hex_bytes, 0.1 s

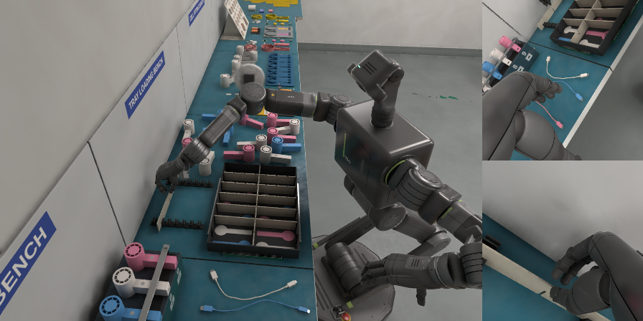R -273 887 895, -9 100 1, -99 -9 10, 7, tips 15 36 125, 23 58 125, 6 58 125, -10 40 66, -21 39 60. L 346 706 404, 0 100 0, 82 0 -57, 96, tips 15 12 123, 21 -106 124, 4 -106 125, -13 -107 122, -28 -104 102. Base. Camera 1736, 0 64 77, 100 0 0

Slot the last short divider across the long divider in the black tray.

7F57F683F800800800ED2800800800800800800800800800800800800800800800800800800800800800000800800800800800800800800800800800800800800800800800800
